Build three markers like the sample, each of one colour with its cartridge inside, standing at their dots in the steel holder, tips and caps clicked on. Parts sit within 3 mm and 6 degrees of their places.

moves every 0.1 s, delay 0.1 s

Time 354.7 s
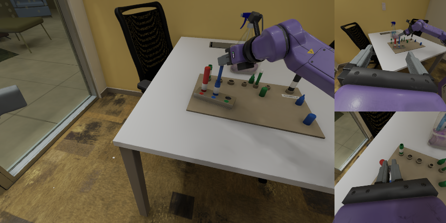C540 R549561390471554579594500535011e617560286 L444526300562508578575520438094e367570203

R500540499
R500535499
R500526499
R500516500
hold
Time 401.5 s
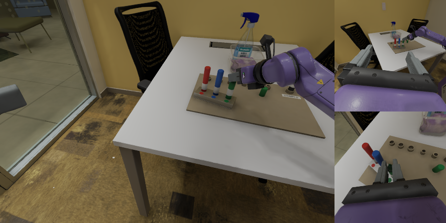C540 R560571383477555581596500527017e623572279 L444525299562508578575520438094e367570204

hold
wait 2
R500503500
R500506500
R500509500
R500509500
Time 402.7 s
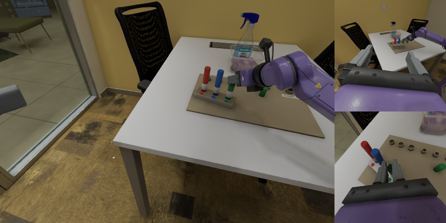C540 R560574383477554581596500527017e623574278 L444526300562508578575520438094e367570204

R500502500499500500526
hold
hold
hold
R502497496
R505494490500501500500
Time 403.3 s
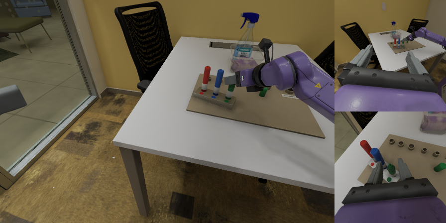C540 R560574383477555580596500527043e623573278 L444526300562508578575520438094e367570203

R512490485500503500500
R521488483500507500500
R531488488500511500500
R540491495499515500500
R547494502499518500500
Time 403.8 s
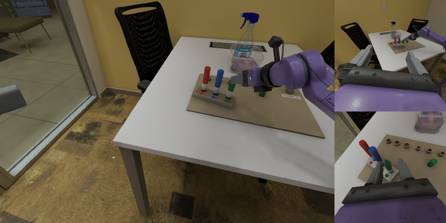C540 R567571378483555582598500520043e625578275 L444526300562508578575520438094e367570204

R552497507499521500500
R556504512499522500500
R557513516498523500500
R554524520498521500500
R548532523499518499500
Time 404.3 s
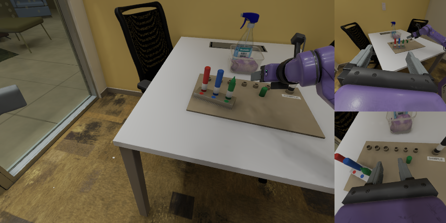C540 R588571381506556582600501493043e625580274 L444526300562508578575520438094e367570204

R539533522499514499500
R528528518500510499500
R517520512500506500500
R509512506
R504506503500502500500
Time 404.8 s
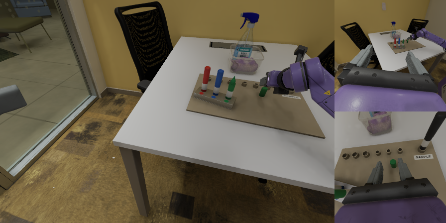C540 R600584388518557580597500478043e626582274 L445527298562508578576520438094e368571202

R502503501
hold
hold
hold
R501505504
R502510509
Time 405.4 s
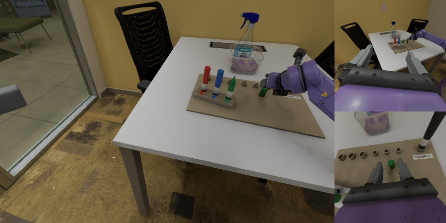C540 R601583389520557580597500476043e625580274 L444526300562508578575520438094e367570204

R504516514
R504519517
R504519516
R503516514
R503510509
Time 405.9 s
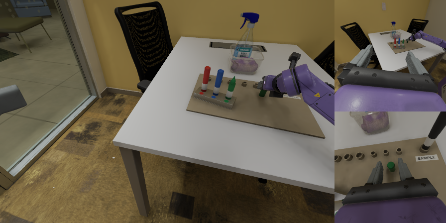C540 R603590394520557579597500476043e624578276 L444526300562508578575520438094e367570204

R502505505
hold
hold
hold
R500500500500500500460
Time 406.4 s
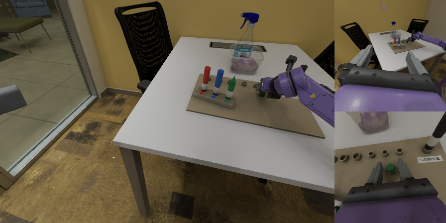C540 R603592396520557580597500476043e624578277 L444526300562508578575520438094e367570204

R500500500500500500460
R500500500500500500471
hold
R499496500
R498489499500499500500
R495482499500498500500
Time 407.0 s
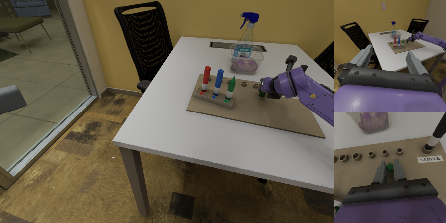C540 R603591396520557579597500476022e624578277 L444526300562508578575520438094e367570204

R490477497500495500500
R481475495500492500500
R471473492500488500500
R461469489500484500500
R452465486500480500500
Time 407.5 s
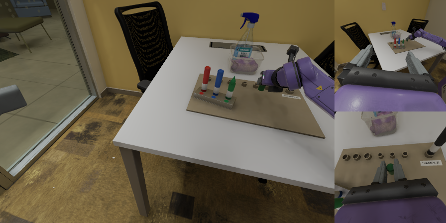C540 R595581394511557581599500487022e624576277 L444526300562508578575520438094e367570204

R446461484500477500500
R443459483500475500500
R442459483500474500500
R443459483500475501500
R448463484500477501500
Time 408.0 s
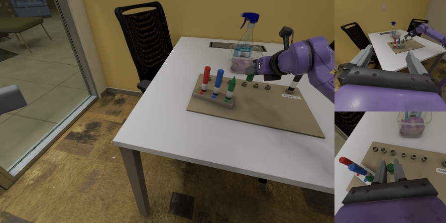C540 R574566388485557581598500519022e622570279 L444526300562508578575520438094e367570204

R455468486500480501500
R466480489500485500500
R477494493500490500500
R487504496500494500500
R494506498
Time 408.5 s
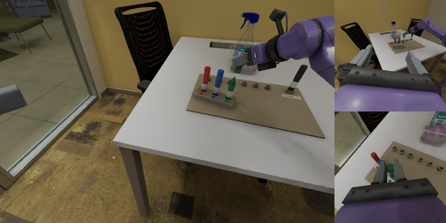C540 R560558384469557576593500538022e621566282 L444526300562508578575520438094e367570204

R498504499
hold
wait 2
R500504500
R500509500
R500516500
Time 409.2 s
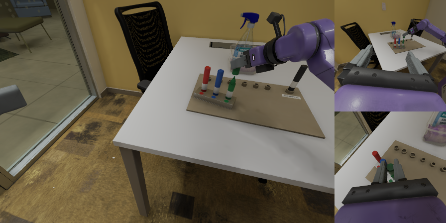C540 R560560383468557576592500539022e621567281 L444526300562508578575520438094e367570204

R500520500
R500522500
R500521500
R500519500
R500517500
